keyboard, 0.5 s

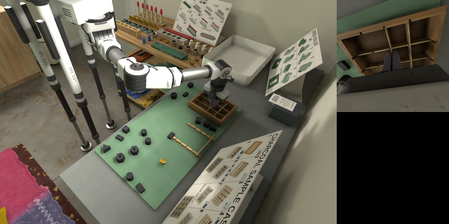R 239 691 706, 3 100 3, 73 0 -69, 2. Base. Camera 1526, 1 72 69, 100 -2 0

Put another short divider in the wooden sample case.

> z11
